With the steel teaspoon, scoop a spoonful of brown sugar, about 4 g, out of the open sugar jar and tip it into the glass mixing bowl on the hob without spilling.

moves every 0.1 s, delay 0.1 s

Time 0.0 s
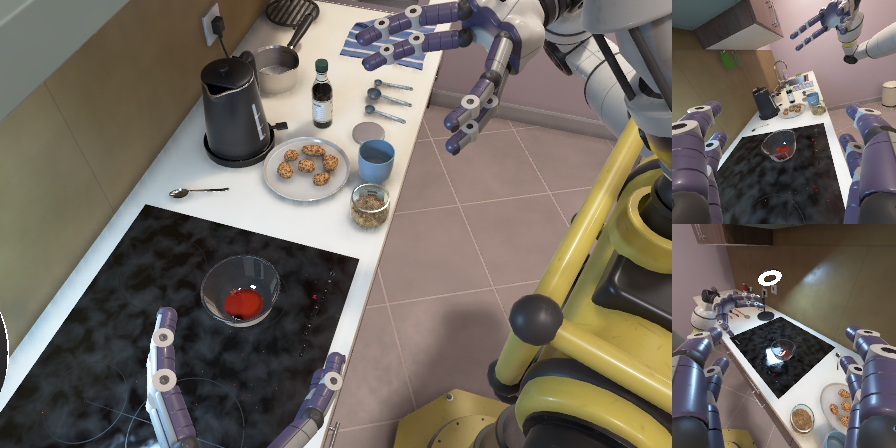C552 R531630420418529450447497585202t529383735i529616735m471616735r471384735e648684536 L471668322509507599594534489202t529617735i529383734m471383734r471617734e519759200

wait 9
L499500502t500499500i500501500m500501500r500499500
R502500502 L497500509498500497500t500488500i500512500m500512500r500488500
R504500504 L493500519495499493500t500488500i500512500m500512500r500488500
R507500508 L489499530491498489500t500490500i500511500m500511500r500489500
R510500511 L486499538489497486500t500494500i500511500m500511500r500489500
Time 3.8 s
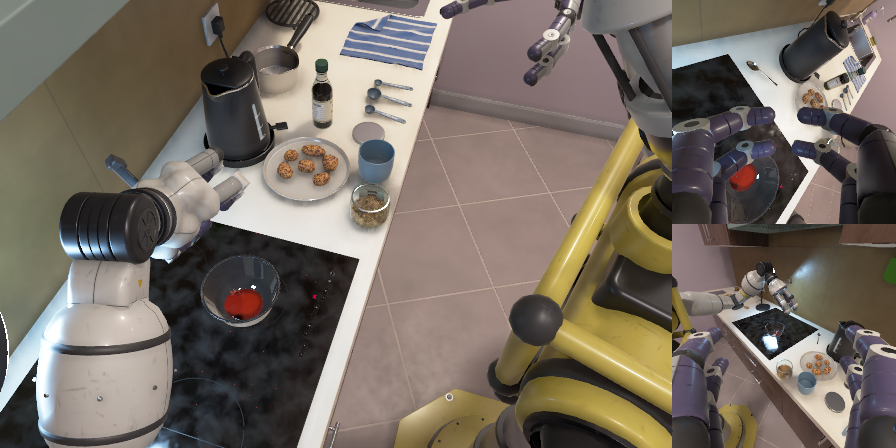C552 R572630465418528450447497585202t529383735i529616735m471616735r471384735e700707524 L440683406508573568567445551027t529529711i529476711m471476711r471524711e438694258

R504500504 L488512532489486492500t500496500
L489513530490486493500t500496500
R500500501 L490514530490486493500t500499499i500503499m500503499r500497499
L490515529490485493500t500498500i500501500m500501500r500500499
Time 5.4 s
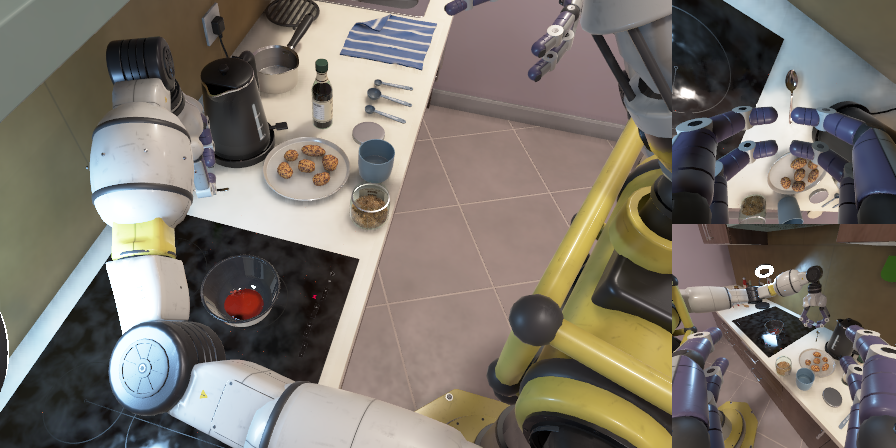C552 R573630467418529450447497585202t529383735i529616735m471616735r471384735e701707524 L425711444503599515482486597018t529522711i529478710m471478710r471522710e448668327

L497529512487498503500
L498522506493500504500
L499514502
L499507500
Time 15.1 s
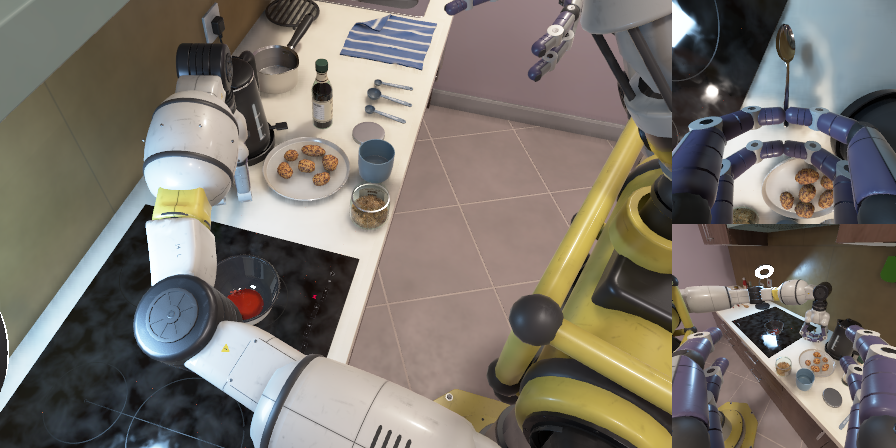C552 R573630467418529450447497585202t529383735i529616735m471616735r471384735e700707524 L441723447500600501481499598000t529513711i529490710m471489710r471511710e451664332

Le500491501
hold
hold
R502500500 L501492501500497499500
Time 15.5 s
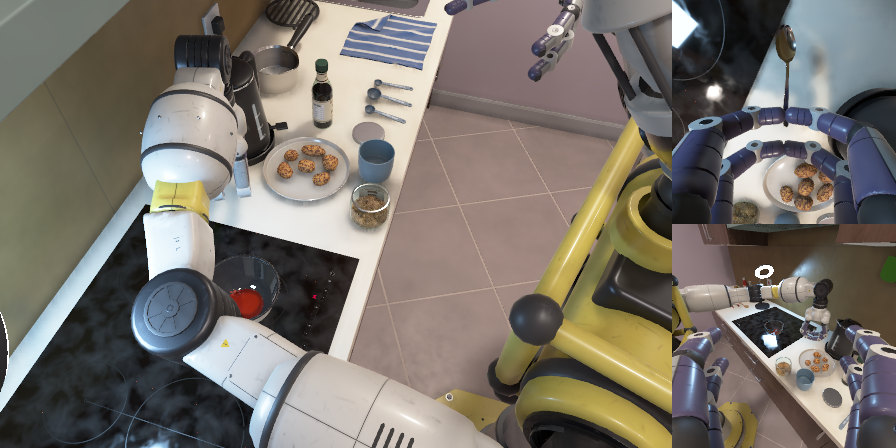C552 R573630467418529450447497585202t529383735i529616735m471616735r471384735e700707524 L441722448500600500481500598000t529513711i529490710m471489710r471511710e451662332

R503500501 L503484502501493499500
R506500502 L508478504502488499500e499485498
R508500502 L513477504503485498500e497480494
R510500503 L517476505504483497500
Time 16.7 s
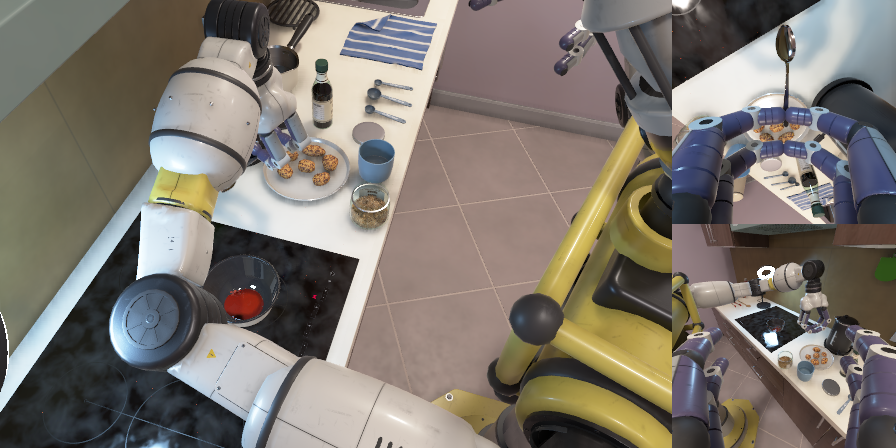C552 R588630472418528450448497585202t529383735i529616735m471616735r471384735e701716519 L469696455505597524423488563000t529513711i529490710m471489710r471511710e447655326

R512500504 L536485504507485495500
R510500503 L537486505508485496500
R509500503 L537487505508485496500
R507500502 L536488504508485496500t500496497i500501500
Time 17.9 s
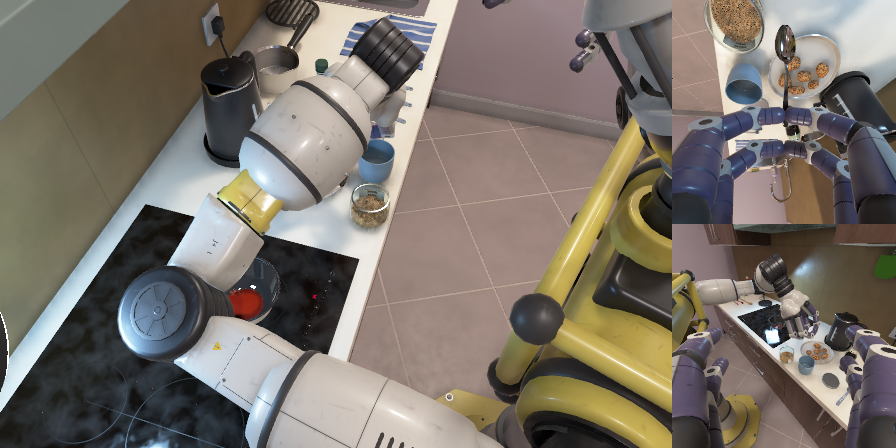C552 R593630474418529450447497585202t529383735i529616735m471616735r471384735e701717518 L508683461481581556402483492000t529513711i529490710m471489710r471511710e450655331

L518500500509485501500
R501500500 L514501499508485502500
L510503499508486503500
L507504500506488503500
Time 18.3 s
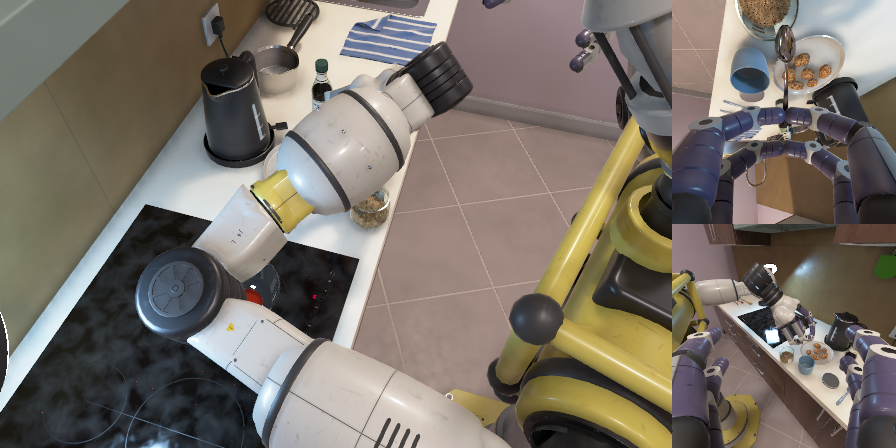C552 R594630474418529450447497585202t529383735i529616735m471616735r471384735e701717518 L513682461466572561407483468000t529513711i529490710m471489710r471511710e454655338

L505505500504492502500
L502503500502496502500
hold
hold
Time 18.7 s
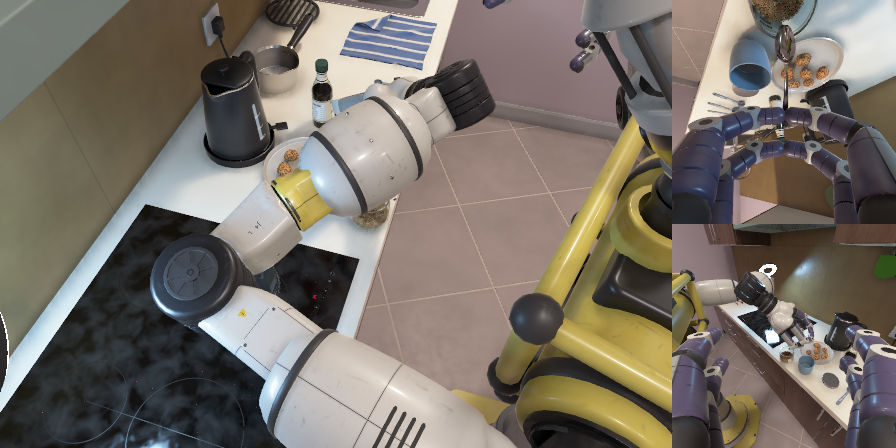C552 R594630474418529450447497585202t529383735i529616735m471616735r471384735e701717518 L514684461459568561410482460000t529513711i529490710m471489710r471511710e457655342

L500500500499500500500
hold
L500500499500500499500
L501501497503503499500
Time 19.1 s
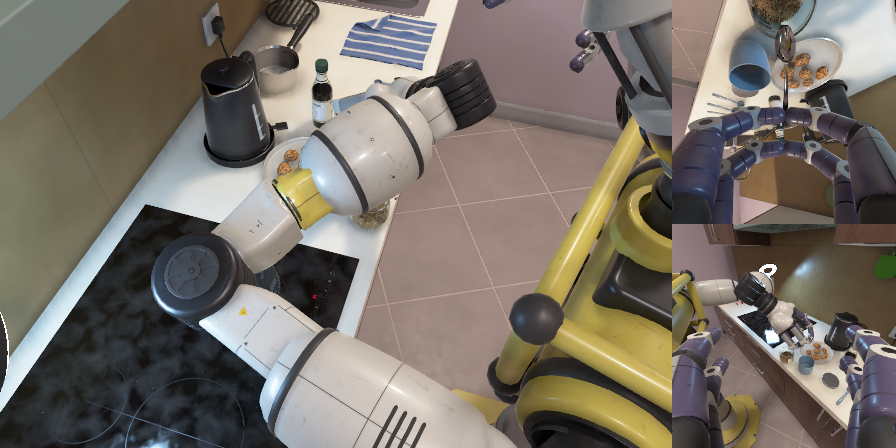C552 R594630474418529450447497585202t529383735i529616735m471616735r471384735e701717518 L514684461459569560410483460000t529513711i529489710m471489710r471511710e457655342

L501503494506506498500
L501506492508510496500
L500507491509512494500
L500511488511509497500
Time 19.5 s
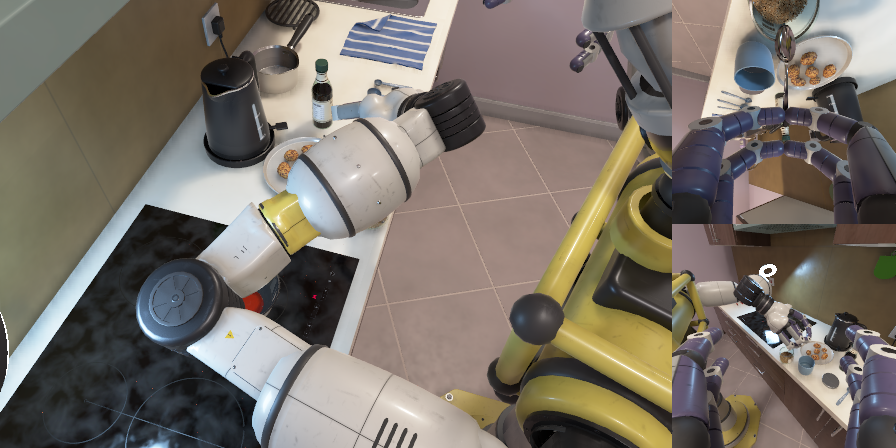C552 R594630474418529450447497585202t529383735i529616735m471616735r471384735e701718518 L516685459470564571405490469000t529513711i529489710m471489710r471511710e450663331

L502514486512505500500
R500500500 L504517489509502501500e492524479
L503518493506500501500e496517488
L500518496e498513493
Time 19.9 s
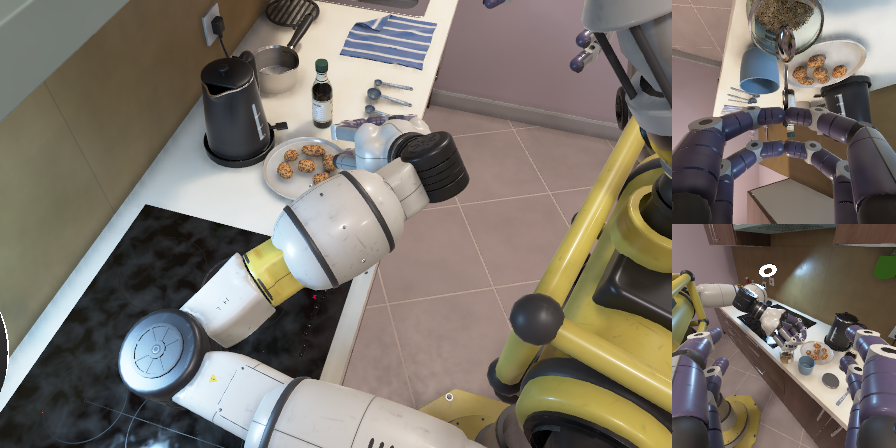C552 R594630474418529450447497585202t529383735i529616735m471616735r471384735e701717518 L516691454473553580404493472000t529513711i529489710m471489710r471511710e446674321

L501517497e499513495
L501516497e499508496
L501514497498500499500
L500513499493500498500
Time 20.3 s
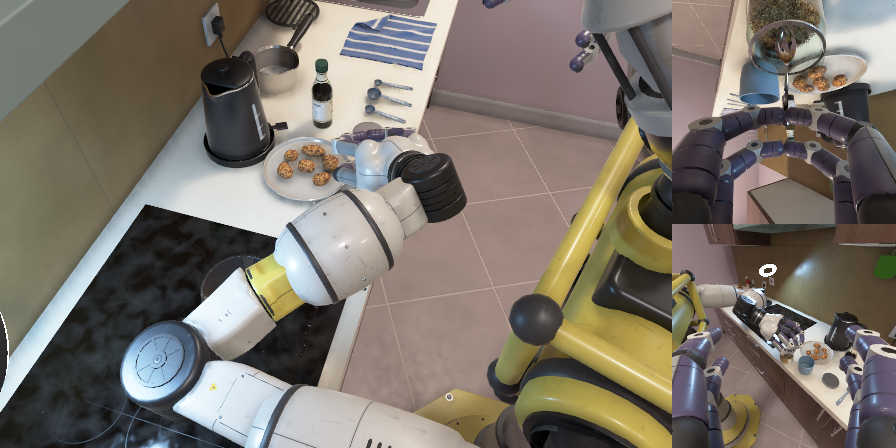C552 R594630474418529450447497585202t529383735i529616735m471616735r471384735e702717518 L517698453473553580404494472000t529513711i529489710m471489710r471511710e445678319

L499512501488500497500
L499511503485500497500
L499510504485500497500
L499509504485500497500
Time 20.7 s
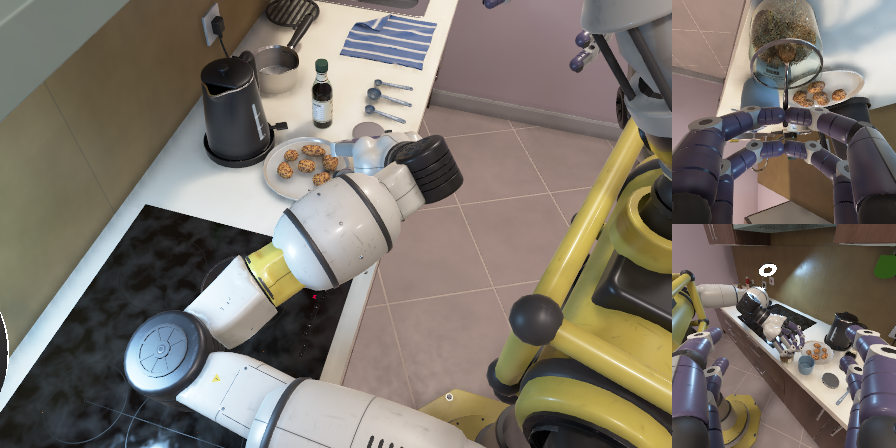C552 R594630474418529450447497585202t529383735i529616735m471616735r471384735e702717518 L516703453475568569404493473000t529513711i529489710m471489710r471511710e447674324

L500509503486500496500
L499506504486500497500
L499505506486500497500e509483519
L498502510485499496500e513481524
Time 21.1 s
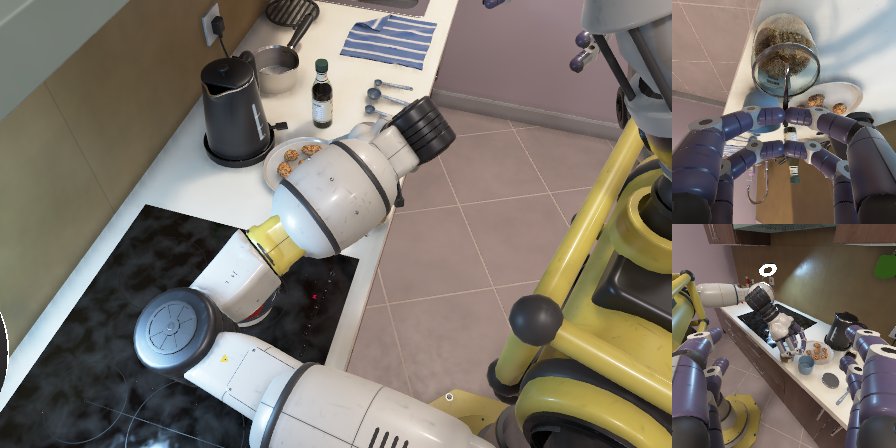C552 R594630474418529450447497585202t529383735i529616735m471616735r471384735e702717519 L516707454479582554404492475000t529513711i529489710m471489710r471511710e451669332

L497500513483499496500e516484527
L496501514482500496500e520483531
L497503514482500496500e522483532
Re499502500 L497505513482500496500e522477529
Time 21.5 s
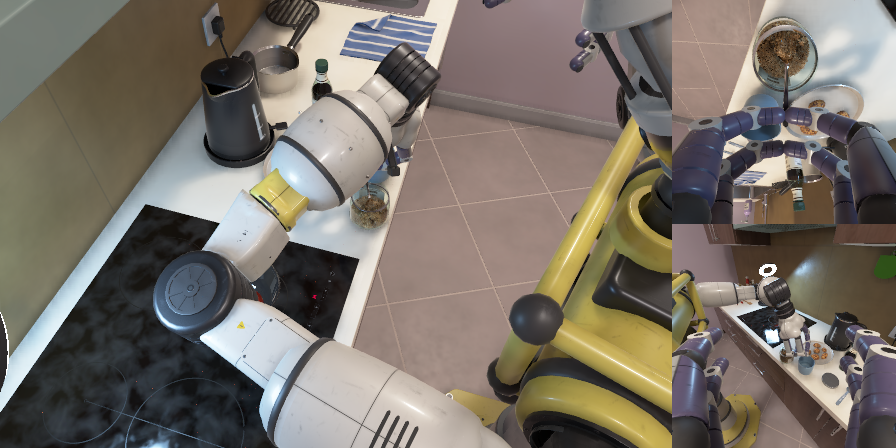C552 R594631474419530450447497585202t529383735i529616735m471616735r471384735e702717519 L515709458485594530403492477000t529513711i529490710m471489710r471511710e458662344

Re497502498 L497503512482500496500e523467528
L497501511483500497500e524463526
L498502510483499497500e528466527
L497498510483499497500e531469527
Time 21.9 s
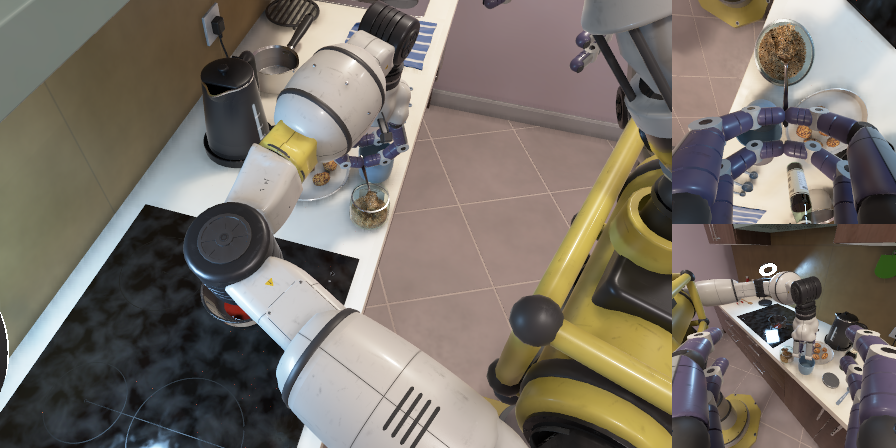C552 R594630474418529450447497585202t529383735i529616735m471616735r471384735e701717519 L515710462492600503402493479000t529513711i529489710m471489710r471511710e469648356

L498496509484500497500e534471527
L499497506487500498500e531474522
L499498505491500499500e525480517
L499498504496500500500e515487510
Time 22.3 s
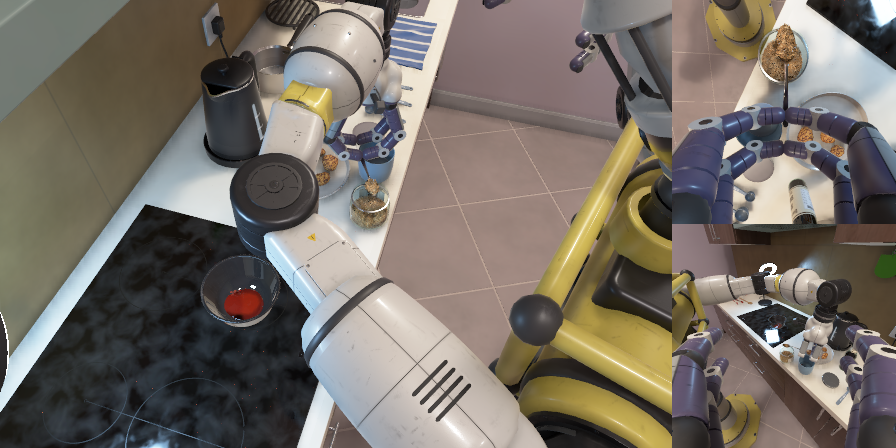C552 R594630474418529450447497585202t529383735i529616735m471616735r471384735e701717519 L514709464497598482402494481000t529513711i529489710m471489710r471511710e483638367

hold
hold
hold
hold
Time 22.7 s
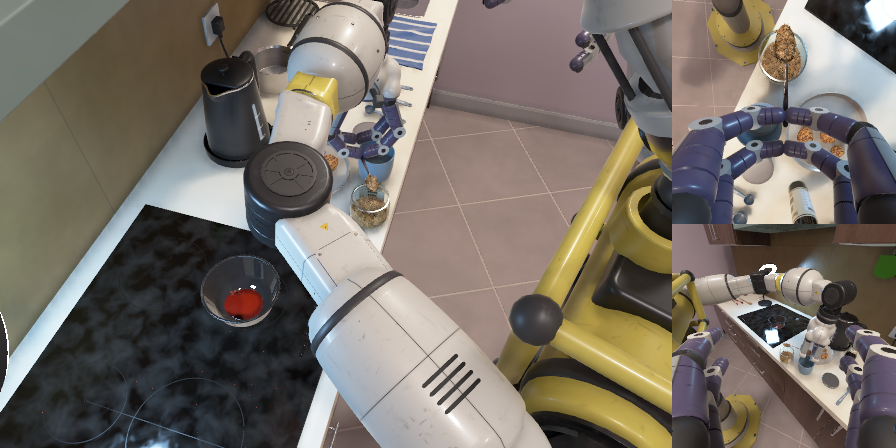C552 R594630474418529450447497585202t529383735i529616735m471616735r471384735e701717518 L514709464497598481402493481000t529513711i529489710m471489710r471511710e484637367

hold
hold
hold
L495498494500501500500e495491495
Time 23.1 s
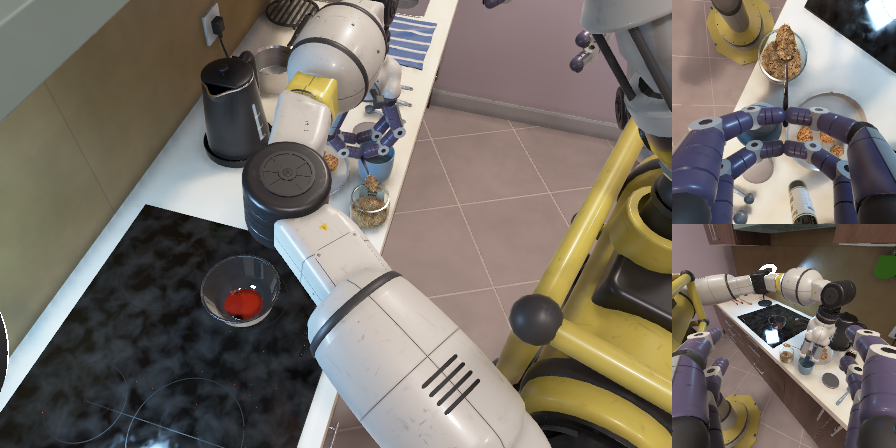C552 R594630474418529450447497585202t529383735i529616735m471616735r471384735e701717518 L514709464497598482402493481000t529513711i529489710m471489710r471511710e484637367

L489497488499503500500e491481488
L481496482499504500500e486473481
L477496478499503499500e481478477
L475497476499503499500
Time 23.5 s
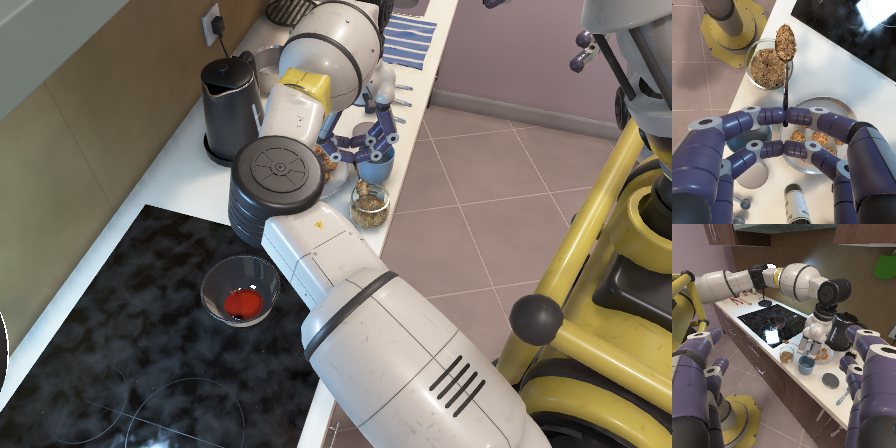C552 R594630474418529450447497585202t529383735i529616735m471616735r471384735e701718518 L508708458495598481401492486000t529513711i529489710m471489710r471511710e478628360

L474498475499502499500
L475499475499502499500
L474499475498502499500
L474500475498502499500
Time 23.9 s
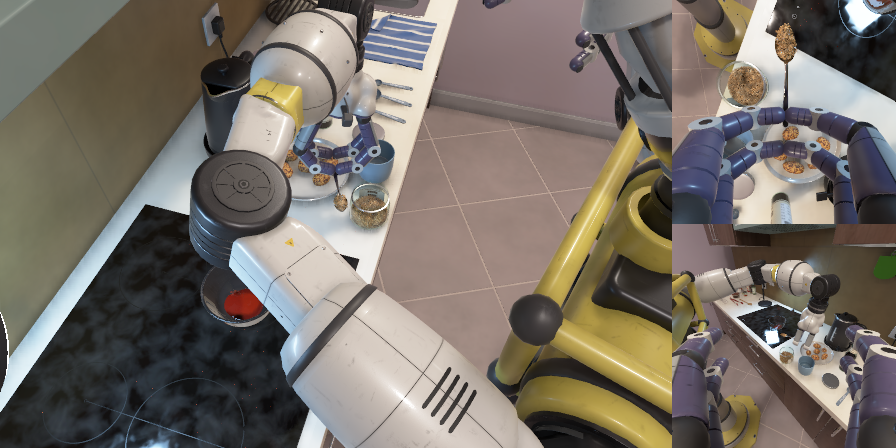C552 R594630474418529450447497585202t529383735i529616735m471616735r471384735e701718518 L497707447495598482401492489000t529513711i529489710m471489710r471511710e468626349

L474500475498502499500
L474500475498502499500
L475500475498502500500
L475500475498502500500
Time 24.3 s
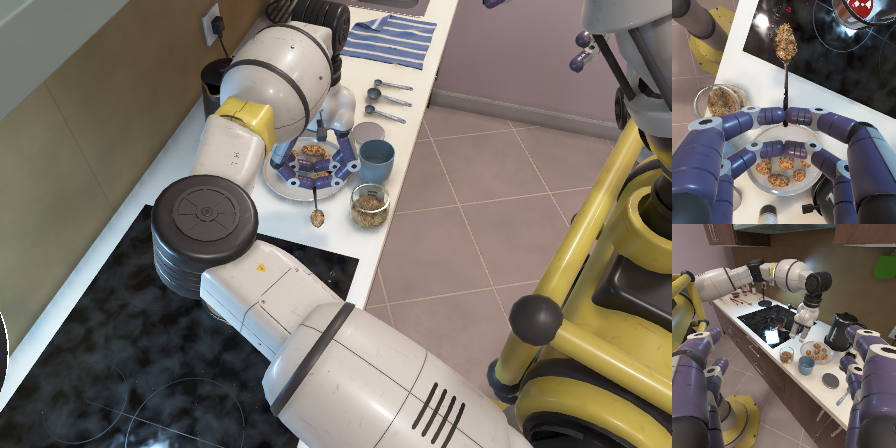C552 R594630474418529450447497585202t529383735i529616735m471616735r471384735e701718518 L487707437495598481401493493000t529513711i529489710m471489710r471511710e459626339

L475500476498502500500
L474501476
L475501476498502500500
L475501476
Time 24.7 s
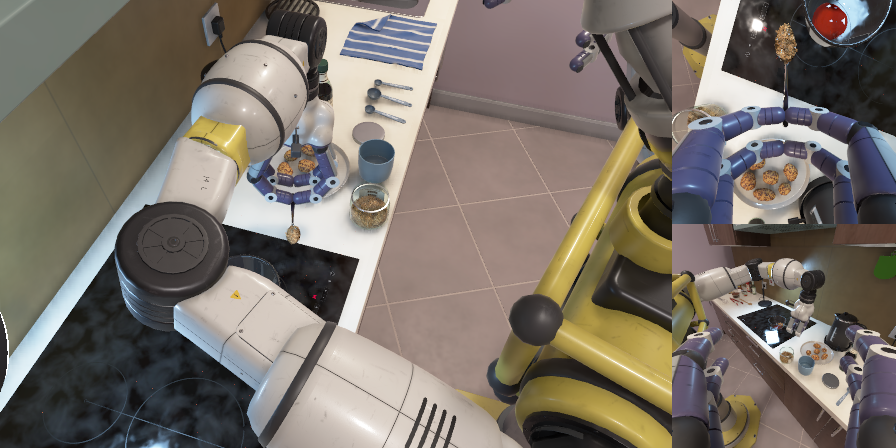C552 R594630474418529450447497585202t529383735i529616735m471616735r471384735e701718518 L476708426494598481400493496000t529513711i529489710m471489710r471511710e453626328

L475501475499502500500
L475502475499502500500
L475503475498503500500
L476504476498503500500
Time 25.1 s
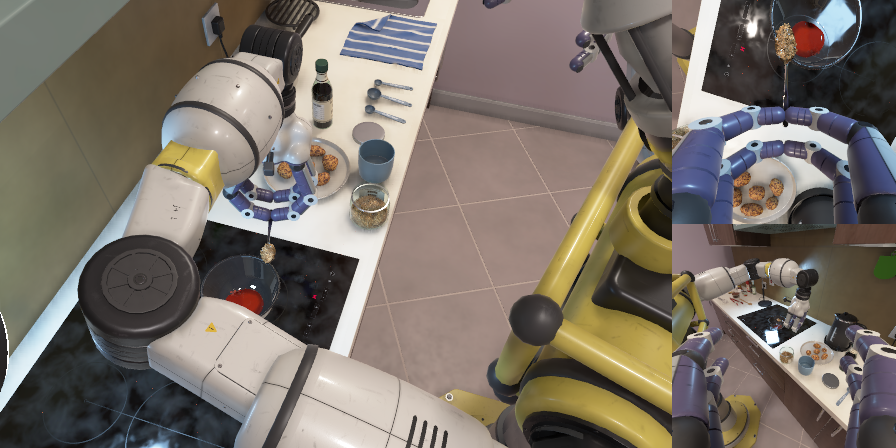C552 R594630474418529450447497585202t529383735i529616735m471616735r471384735e701718518 L465709416493598480400493499000t529513711i529489710m471489710r471511710e447627317

L477504478499503500500
L481503481502503500500
L487500486506503500500
L493494492511502500500
